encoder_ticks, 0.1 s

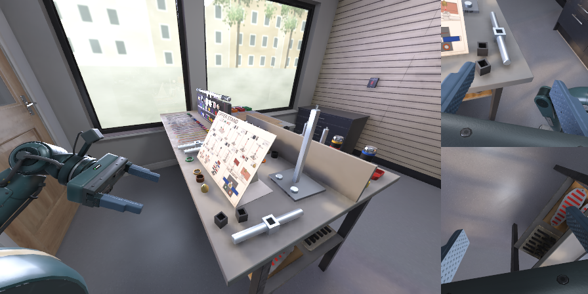R joints 9 121 23 115 -47 103 -146, 290 -341 309, 0 0 -100, 0 100 0, 110. L joints -25 58 53 130 -51 79 -43, 303 275 209, 31 -86 -42, -94 -34 -1, 85. Torso joints 273. Base. Head 19 27. Camera 116 30 451, 84 29 -45, 33 -95 0
2153,3425,2315,3353,1513,3220,388,110,1763,2702,2648,3528,1465,2951,1560,85,273,0,0,2048,2265,2352

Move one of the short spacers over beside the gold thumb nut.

2152,3424,2315,3353,1512,3220,388,110,1717,2615,2641,3613,1405,2950,1557,50,273,0,0,2048,2265,2352
